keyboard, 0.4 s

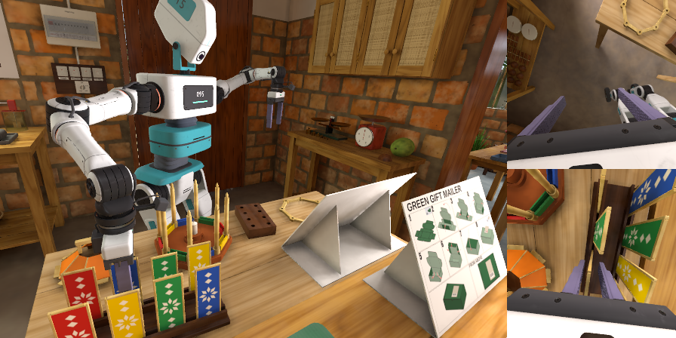R -250 457 422, 0 100 0, 41 0 -91, 34. L 124 238 1358, 0 100 0, -44 0 -90, 128. Base. Camera 538, 2 35 94, 100 -6 0

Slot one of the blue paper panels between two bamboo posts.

R> x34
